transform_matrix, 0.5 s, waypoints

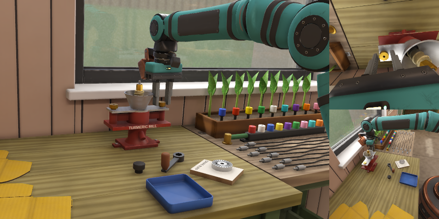R 864 170 136, 0 0 -100, -27 96 0, 35. Camera -184 552 372, 91 -34 -23, -34 -94 7
matrix: -0.962 -0.273 -0.002 0.864 -0.273 0.962 0.001 0.170 0.002 0.001 -1.000 0.136; gripper: 0.035

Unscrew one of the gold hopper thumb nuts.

matrix: -0.512 0.859 -0.002 0.864 0.859 0.512 0.004 0.170 0.004 0.000 -1.000 0.134
